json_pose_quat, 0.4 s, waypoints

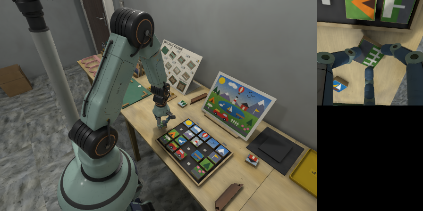R 331 127 67, 1 0 -100, -94 34 0, 43, tips 0 -26 146, 28 14 147, -28 14 147. Base. Camera 0 -418 805, 36 63 -69, 85 -53 -4
{"arm": {"position": [0.331, 0.127, 0.067], "rotation": [0.003, -0.577, 0.817, 0.000], "gripper": 0.043, "thumb": [0.000, -0.026, 0.146], "index": [0.028, 0.014, 0.147], "middle": [-0.028, 0.014, 0.147]}, "base": [0.000, 0.000, 0.000]}

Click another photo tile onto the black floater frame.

{"arm": {"position": [0.330, 0.077, 0.075], "rotation": [0.004, -0.357, 0.934, 0.000], "gripper": 0.028, "thumb": [0.000, -0.021, 0.144], "index": [0.015, 0.008, 0.143], "middle": [-0.015, 0.009, 0.142]}}
